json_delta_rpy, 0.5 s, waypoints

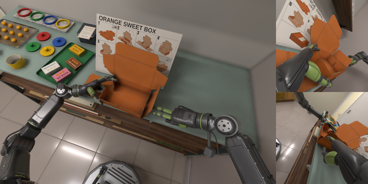R 520 -71 935, 1 15 -99, -3 99 15, 58, tips 24 76 101, 27 144 97, -1 154 101, -9 38 59, -21 38 54. L 500 273 910, 0 -99 -12, -98 2 -19, 96, tips 16 10 124, 28 -144 96, 21 -130 118, -10 -37 59, -21 -38 54. Base. Camera 299 24 1510, 43 18 -89, 49 -87 6

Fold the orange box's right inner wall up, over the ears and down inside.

{"right": {"position": {"x": 1.2, "y": 1.0, "z": -0.5}, "grip": 0.60, "thumb": {"thumb_x": -0.3, "thumb_y": -0.5, "thumb_z": 0.1}, "index": {"index_x": 0.1, "index_y": -0.5, "index_z": 0.4}, "middle": {"middle_x": 10.3, "middle_y": -2.5, "middle_z": 2.2}, "ring": {"ring_x": -0.1, "ring_y": 0.0, "ring_z": -0.4}, "little": {"little_x": 0.3, "little_y": 0.0, "little_z": 0.1}}, "left": {"position": {"x": 2.3, "y": 1.6, "z": -0.7}, "rotation": {"roll": 0.0, "pitch": 0.1, "yaw": -0.1}, "thumb": {"thumb_x": -2.9, "thumb_y": -7.7, "thumb_z": 1.6}, "index": {"index_x": -1.6, "index_y": 0.5, "index_z": 0.7}, "middle": {"middle_x": -12.0, "middle_y": 1.7, "middle_z": 1.6}, "ring": {"ring_x": -0.2, "ring_y": 0.1, "ring_z": -0.4}, "little": {"little_x": 0.5, "little_y": -0.1, "little_z": 0.2}}}
